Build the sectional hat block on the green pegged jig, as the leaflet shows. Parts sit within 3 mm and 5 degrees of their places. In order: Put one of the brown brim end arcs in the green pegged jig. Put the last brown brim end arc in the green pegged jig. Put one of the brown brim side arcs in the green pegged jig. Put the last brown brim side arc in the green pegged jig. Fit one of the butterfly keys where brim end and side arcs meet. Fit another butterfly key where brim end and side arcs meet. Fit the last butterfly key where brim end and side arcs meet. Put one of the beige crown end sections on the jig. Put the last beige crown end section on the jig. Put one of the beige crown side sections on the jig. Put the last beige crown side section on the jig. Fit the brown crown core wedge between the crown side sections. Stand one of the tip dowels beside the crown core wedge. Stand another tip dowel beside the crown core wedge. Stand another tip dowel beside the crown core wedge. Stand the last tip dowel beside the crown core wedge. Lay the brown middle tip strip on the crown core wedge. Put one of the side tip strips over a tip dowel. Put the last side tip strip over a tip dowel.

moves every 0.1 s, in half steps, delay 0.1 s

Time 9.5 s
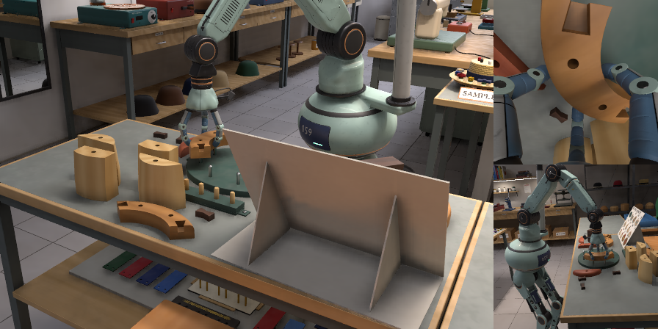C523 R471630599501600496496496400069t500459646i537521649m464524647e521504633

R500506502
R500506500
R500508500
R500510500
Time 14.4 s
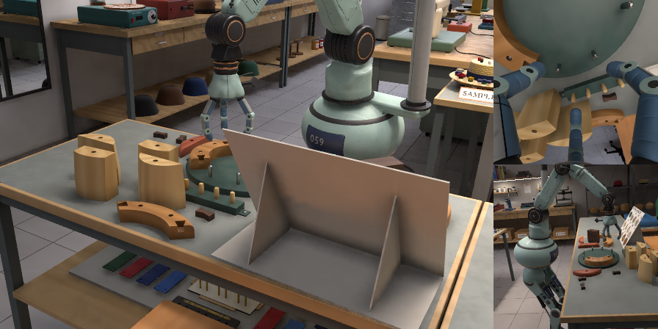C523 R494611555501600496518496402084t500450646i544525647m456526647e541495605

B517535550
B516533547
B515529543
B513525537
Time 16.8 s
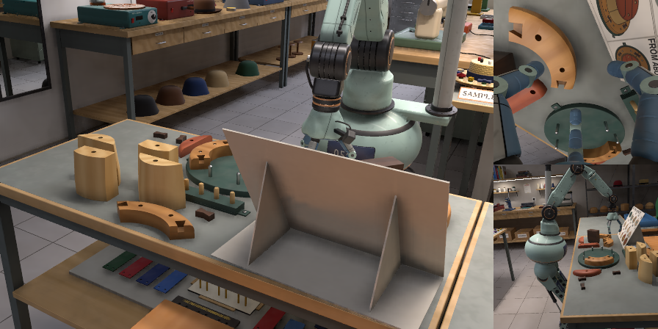C523 R544619516499600500403499525087t500449646i545526647m455525647e568495573

R528526499500598498500
R528532499500592500500
R524534499498582500500
R514522500498550500500
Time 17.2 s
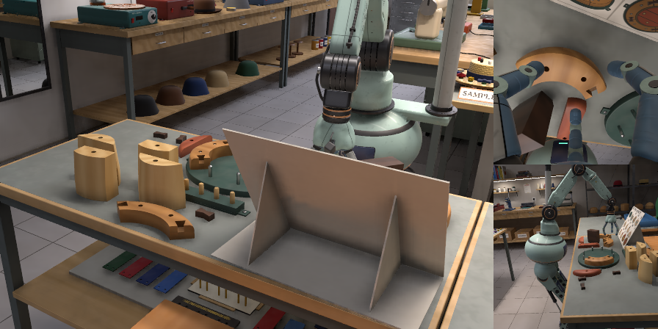C523 R550625516500600500441500580087t500449646i545526647m455525647e569498569

R506508501500518500500
hold
hold
R502516500500510500500
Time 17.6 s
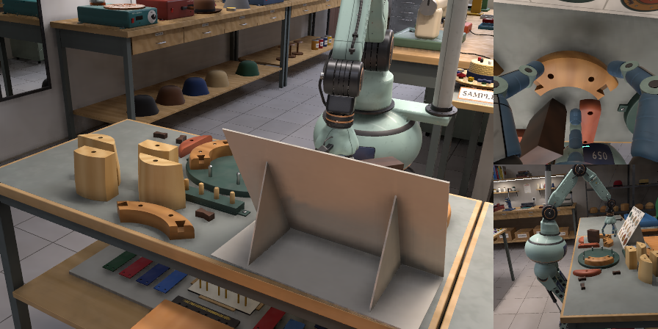C523 R551626516500600500447500585087t500449646i545526647m455525647e569498569

R504528500500518500500
R504522498500514500500
hold
hold
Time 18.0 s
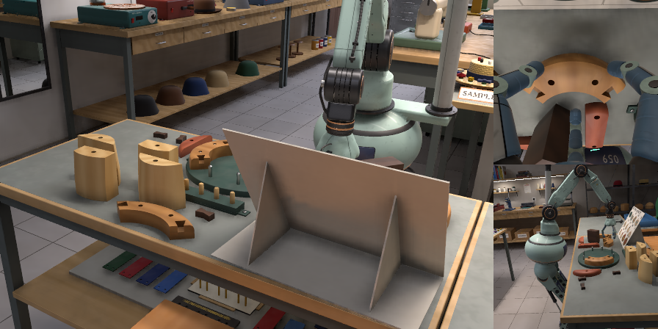C523 R552630516500600500456500590087t500449646i545526647m455525647e569500567

hold
R500514498
R503528494498498500500
R503544494
R500550498
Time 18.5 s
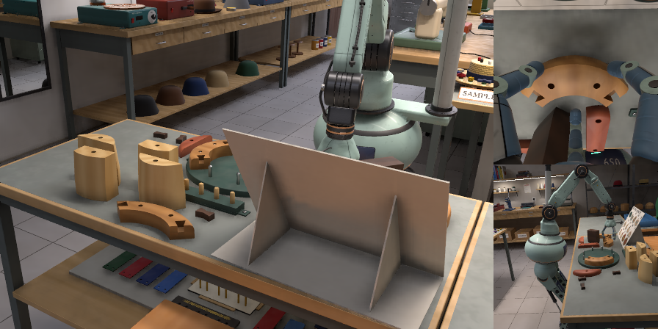C523 R552634515500600500455500589087t500449646i545526647m455525647e568503563

R500542500
R500528500500500500500
R500514500
hold
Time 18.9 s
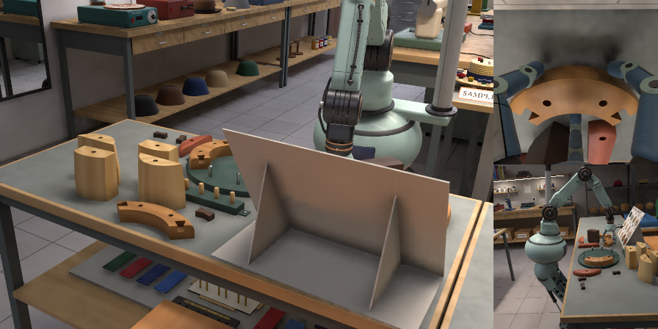C523 R552643515500600500455500589087t500449646i545526647m455525647e566508560

R500500500
hold
Rt500508500i493496500m509495500
Rm516491500
Rm515491500
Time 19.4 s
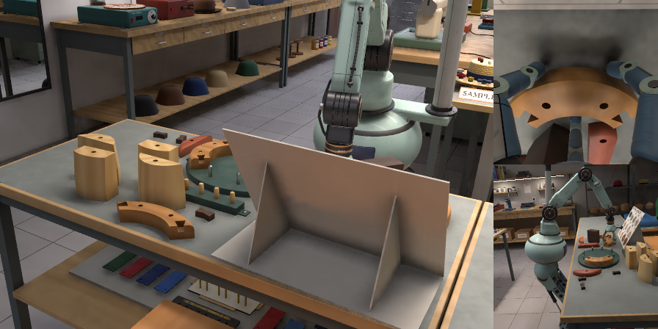C523 R552643515500600500455500589074t500454646i540523647m462522647e566508560

Rm512493499
Rt500504500i497499499m517491497
Rt500506500i494499499m517490497
Rt500509500i492499499
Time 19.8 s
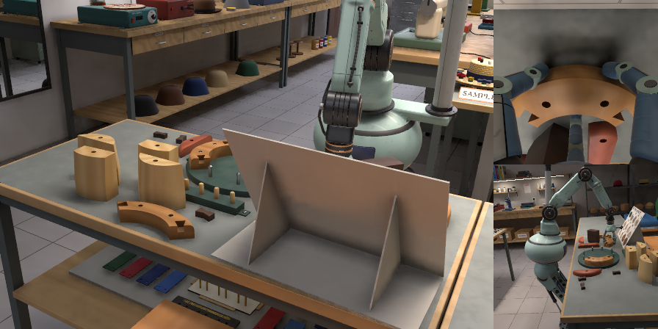C523 R552643515500600500455500589071t500454647i541521647m467520648e566508560

Rt500511499i488500499
Rt500513498i485500498
Rt500514497i483500498
hold
hold
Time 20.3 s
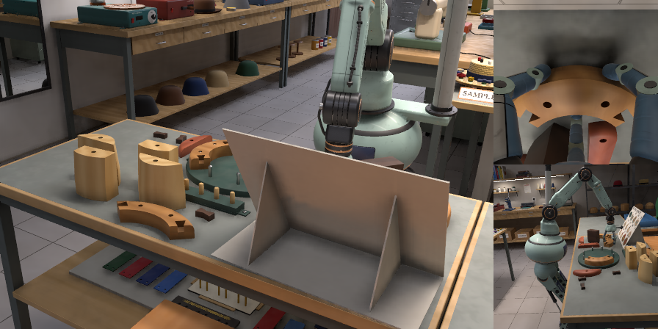C523 R552643515500600500455500589069t500457647i538524647m465521649e566508560

R500488500
R498476502
R487462507498492500500
R475454511500480500500
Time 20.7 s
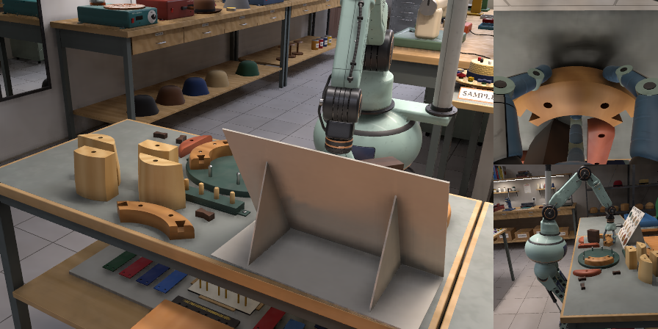C523 R551638516500600499453501588069t500458647i537525647m464521649e567505563

R462456518500470500500
R453466523500466500500
R453476527500464500500
R455480529500460500500
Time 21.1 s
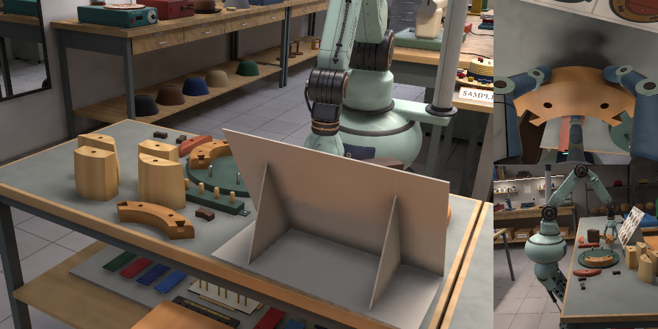C523 R542631520500600499433501574069t500458647i537525647m464521649e564500569

R460482532502460500500
R464486532502462500500
R466488533500462500500
R470490535500462500500
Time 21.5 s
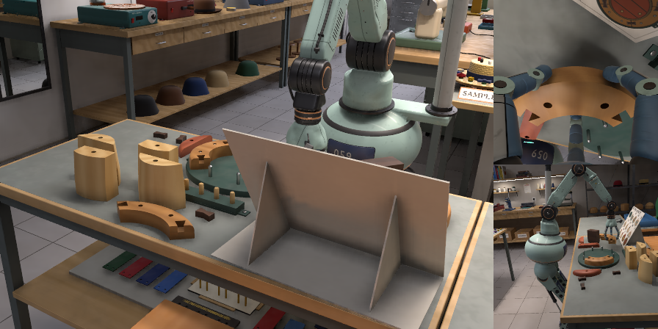C523 R534627527500600499414501551069t500458647i537525647m464521649e561497574

R474490537500462500500
R476490540500460500500
R480492540500460500500
R484494540502462500500
